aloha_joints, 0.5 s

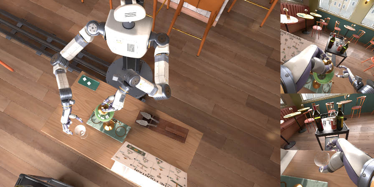R joints 53 39 -40 93 45 -60 77, 708 -184 886, 30 64 -71, 90 -43 0, 79, tips 15 0 124, 24 93 125, 6 93 125, -10 41 66, -21 39 59. L joints 80 13 -34 97 43 -95 92, 619 -2 1153, 27 -74 -62, -94 -34 1, 6, tips 16 -32 124, 16 -61 126, 7 -46 62, -10 -43 56, -22 -42 50. Torso joints 544. Base. Camera 987 220 2407, -36 -4 -93, -21 98 5
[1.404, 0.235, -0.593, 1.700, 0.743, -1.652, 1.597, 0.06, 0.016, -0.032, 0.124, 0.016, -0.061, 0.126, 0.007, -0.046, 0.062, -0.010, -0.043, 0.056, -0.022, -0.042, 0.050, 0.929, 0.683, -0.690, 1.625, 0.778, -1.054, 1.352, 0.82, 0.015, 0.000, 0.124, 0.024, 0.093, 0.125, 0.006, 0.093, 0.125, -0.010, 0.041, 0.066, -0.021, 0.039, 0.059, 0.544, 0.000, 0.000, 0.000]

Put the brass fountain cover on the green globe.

[1.404, 0.235, -0.594, 1.700, 0.744, -1.653, 1.597, 0.12, 0.016, -0.028, 0.124, 0.016, -0.066, 0.126, 0.007, -0.045, 0.063, -0.010, -0.043, 0.056, -0.022, -0.042, 0.050, 0.888, 0.634, -0.712, 1.585, 0.712, -0.998, 1.364, 0.82, 0.015, 0.000, 0.124, 0.024, 0.094, 0.125, 0.006, 0.093, 0.125, -0.010, 0.040, 0.066, -0.021, 0.040, 0.060, 0.544, 0.000, 0.000, 0.000]
